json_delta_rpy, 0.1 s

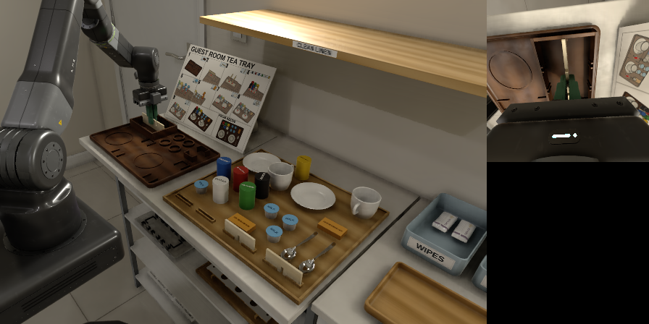R 575 299 906, 0 1 -100, 99 -10 0, 4. Base. Camera -119 -700 1459, 66 54 -52, 65 -76 4

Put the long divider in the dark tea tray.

{"arm": {"position": {"x": -0.3, "y": -0.2, "z": -2.1}, "grip": 0.00}}
